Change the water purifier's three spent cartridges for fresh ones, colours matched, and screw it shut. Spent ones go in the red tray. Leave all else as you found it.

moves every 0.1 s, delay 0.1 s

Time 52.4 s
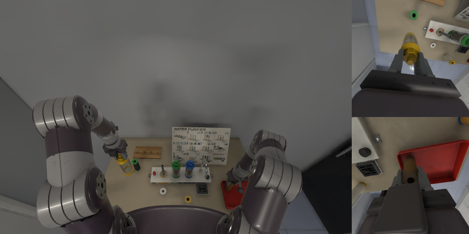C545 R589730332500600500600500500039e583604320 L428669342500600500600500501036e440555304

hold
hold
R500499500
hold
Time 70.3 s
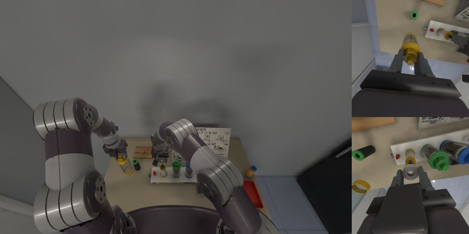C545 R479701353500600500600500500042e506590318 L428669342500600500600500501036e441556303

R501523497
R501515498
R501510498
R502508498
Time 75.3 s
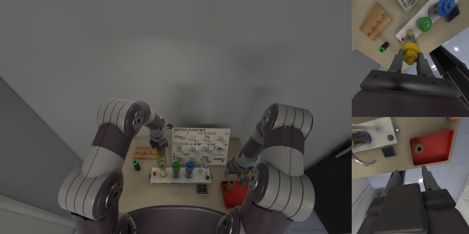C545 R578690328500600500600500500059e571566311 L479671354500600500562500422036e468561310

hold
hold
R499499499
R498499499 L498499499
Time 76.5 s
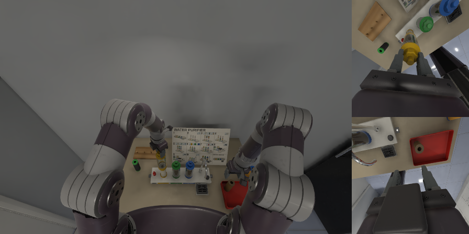C545 R577690328500600500600500500059e571566311 L479678354500600500563500422036e469565313

L499535499500500500500
L499536498
L499535498
L499533498
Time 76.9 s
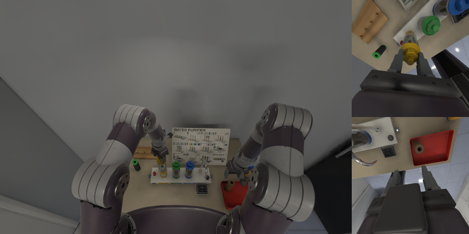C545 R577690328500600500600500500059e571566311 L479692353500600499563500422036e470573318

L499527499
L499520499
L499513499
L499509499
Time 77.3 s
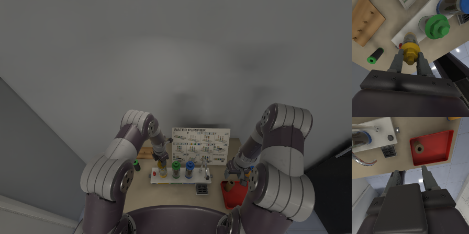C545 R577690328500600500600500500059e571566310 L479703353500600500563500422036e471583323

L499507498
L499506499
L499504499
hold
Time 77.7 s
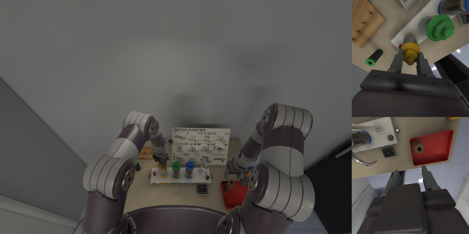C545 R577690328500600500600500500059e571566311 L479706354500600500563500422036e471586324

hold
hold
L499502498500504500500
L499502498500525500500
L499502498500547500500
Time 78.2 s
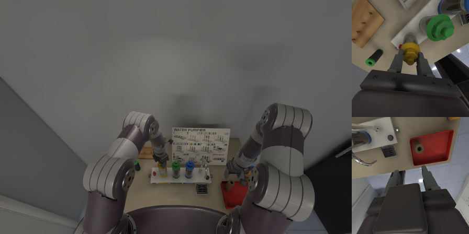C545 R577690328500600500600500500059e571566311 L479706354500600500561500421036e471586325

L499502498500558499500
L499502498500561499500
L499502498500561499500
L498502499499561499500
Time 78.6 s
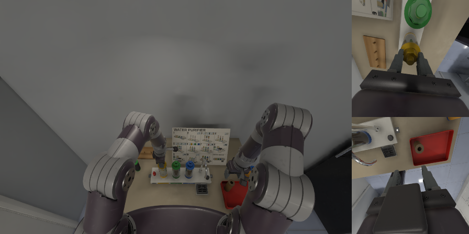C545 R577690328500600500600500500059e571566311 L479706354500600500488500401036e472586325

L499502499499561499500
L499501499500562499500
L499501499500561499500
L499501499500561500500
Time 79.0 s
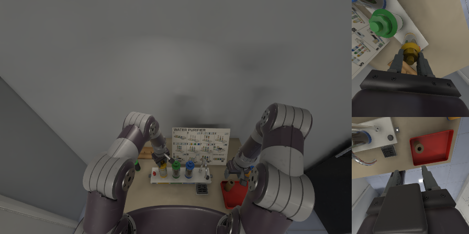C545 R577690328500600500600500500059e571566311 L479706354500600500415500447036e471586325

L499501499500561500500
L499501499500562499500
L499501499500561499500
L500501499500560499500
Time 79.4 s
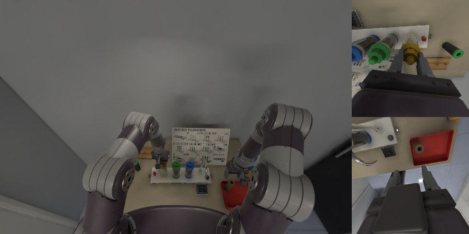C545 R577690328500600500600500500059e571566311 L479706354500600500406500534036e471586325

L500501499500562500500
L500501499500562500500
L500501499500561499500
L500501499500561499500
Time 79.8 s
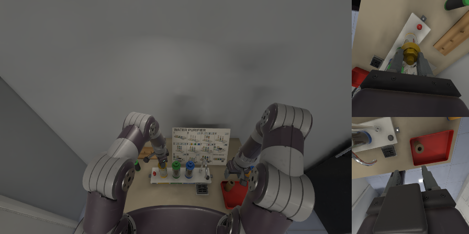C545 R578690328500600500600500500059e571566311 L479706354500600500468500595036e472586324

L500500499500560499500
L500500498500561499500
L500500498500561499500
L500500498500561499500
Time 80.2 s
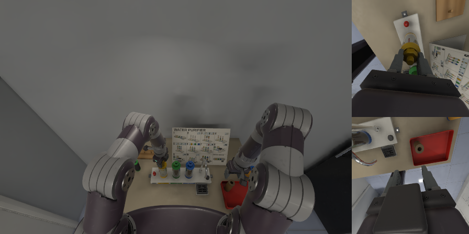C545 R577690328500600500600500500059e571566311 L479707354500600500553500585036e472586324

L500500498500561499500
L500500498500557499500
L500500498500536500500
hold
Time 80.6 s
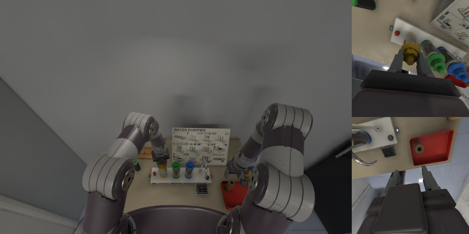C545 R577690328500600500600500500059e571566310 L479707354500600500599500513036e471586324

hold
hold
L499500498500500500512
hold
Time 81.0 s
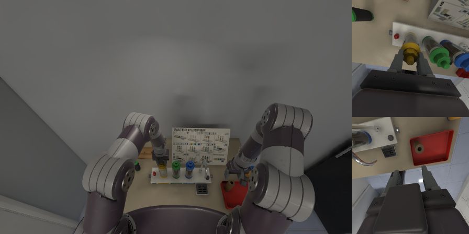C545 R577690328500600500600500500059e571566310 L479707354500600500600500501036e472587324

hold
hold
L499499499500487500500
L499499499500463500500
